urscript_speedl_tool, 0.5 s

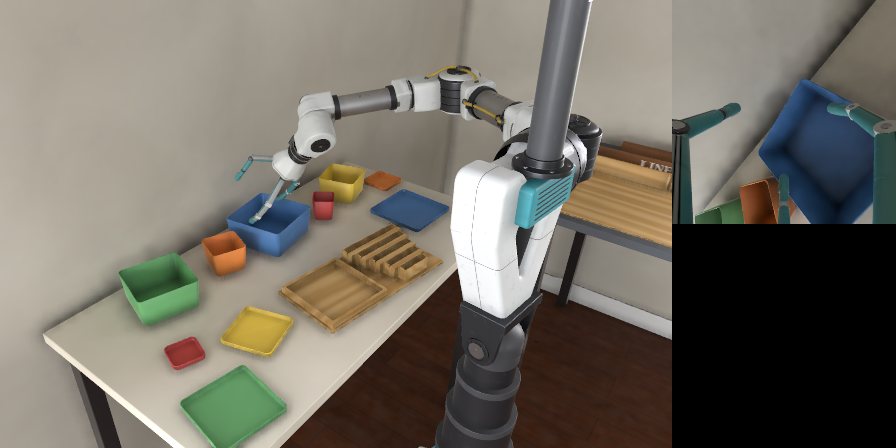R -206 733 1310, -57 76 30, 68 65 -36, 135, tips 0 -74 199, 64 37 199, -64 37 199. Base. Camera 844, 0 53 85, 100 -1 0

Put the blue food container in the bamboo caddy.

speedl(in_tool([0.000, 0.012, 0.014, 0.00, 0.00, 0.00]), a=5)
rq_move(57)
set_thumb([0.000, 0.000, 0.000])
set_index([0.000, 0.000, 0.000])
set_middle([0.000, 0.000, 0.000])
set_base([0.000, 0.000, 0.000])
